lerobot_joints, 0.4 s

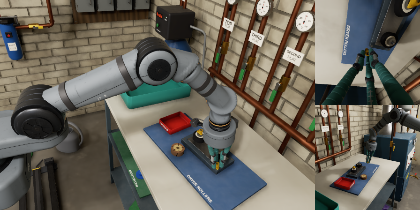R joints 1 7 59 72 -8 43 -4, 736 -68 947, 21 0 -98, 30 95 7, 15. Torso joints 867. Base. Camera 280 -504 1602, 34 74 -58, 92 -38 7
{"j1.pos": 0.8, "j2.pos": 7.4, "j3.pos": 59.1, "j4.pos": 72.0, "j5.pos": -8.2, "j6.pos": 43.3, "j7.pos": -3.6, "grip.pos": 12, "t1.pos": 867.2, "forward.pos": 0.0, "left.pos": 0.0, "turn_left.pos": 0.0}

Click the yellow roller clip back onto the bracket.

{"j1.pos": -1.1, "j2.pos": 2.5, "j3.pos": 67.1, "j4.pos": 46.4, "j5.pos": -16.8, "j6.pos": 63.9, "j7.pos": -0.9, "grip.pos": 0, "t1.pos": 867.1, "forward.pos": 0.0, "left.pos": -0.2, "turn_left.pos": 0.0}
